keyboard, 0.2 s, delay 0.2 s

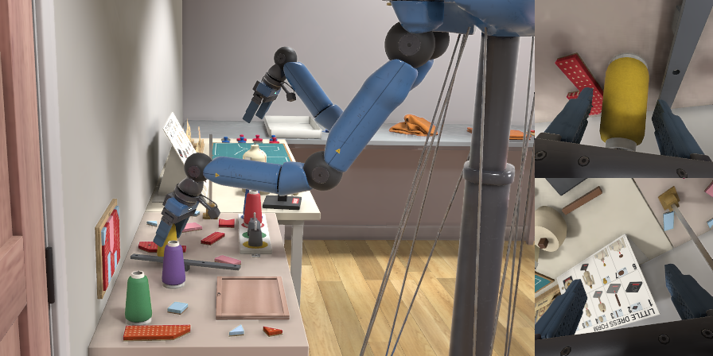R -36 322 2248, -44 88 19, -39 0 -92, 94. L -253 579 1730, -39 90 18, -42 0 -91, 72. Base. Camera 646, 1 23 97, 100 -2 0

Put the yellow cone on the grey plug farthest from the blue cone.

L> x32
